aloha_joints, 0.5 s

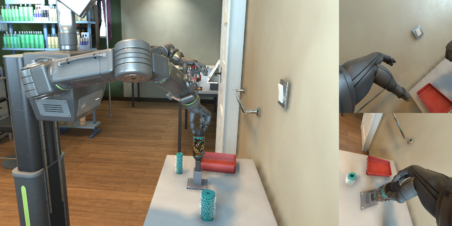R joints 105 13 -115 95 77 -38 43, 514 82 228, -1 -2 -100, 65 76 -2, 23, tips 15 22 104, 20 56 104, 5 59 105, -8 33 53, -17 33 48. L joints 97 99 -84 125 87 -38 21, 473 346 390, 39 -27 -88, -89 16 -43, 81, tips 13 11 103, 20 -89 104, 5 -89 105, -8 -34 56, -18 -33 50. Torso joints 784. Base. Camera 600 -982 573, -18 95 -25, 98 18 1
[1.691, 1.727, -1.471, 2.173, 1.521, -0.657, 0.371, 1.00, 0.013, 0.011, 0.103, 0.020, -0.089, 0.104, 0.005, -0.089, 0.105, -0.008, -0.034, 0.056, -0.018, -0.033, 0.050, 1.828, 0.235, -2.002, 1.666, 1.351, -0.669, 0.752, 0.29, 0.015, 0.022, 0.104, 0.020, 0.056, 0.104, 0.005, 0.059, 0.105, -0.008, 0.033, 0.053, -0.017, 0.033, 0.048, 0.784, 0.000, 0.000, 0.000]

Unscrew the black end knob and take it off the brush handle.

[1.691, 1.728, -1.472, 2.172, 1.524, -0.655, 0.368, 1.00, 0.013, 0.010, 0.103, 0.020, -0.089, 0.104, 0.005, -0.090, 0.105, -0.009, -0.034, 0.056, -0.017, -0.033, 0.050, 1.516, 0.164, -1.604, 1.155, 2.094, -1.163, -1.078, 0.11, 0.013, 0.037, 0.100, 0.019, 0.050, 0.103, 0.005, 0.050, 0.102, -0.008, 0.033, 0.049, -0.017, 0.033, 0.046, 0.784, 0.000, 0.000, 0.000]
